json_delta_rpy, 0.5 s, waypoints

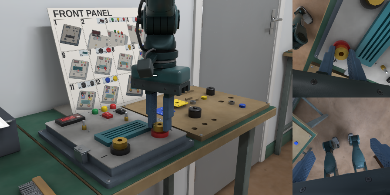R 412 -63 270, 0 0 -100, 0 -100 0, 110. L 189 477 44, 0 0 -100, 67 75 0, 25. Base. Camera -338 581 269, 94 -14 -30, -15 -99 -1

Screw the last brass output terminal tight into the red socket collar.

{"right": {"position": {"x": -0.2, "y": 0.1, "z": 0.0}}, "left": {"position": {"x": 0.2, "y": 1.0, "z": 0.0}, "rotation": {"roll": 0.0, "pitch": 0.0, "yaw": -62.9}, "grip": 0.00}, "base": {"forward": -0.1, "left": -0.1, "turn_left": 0.0}}
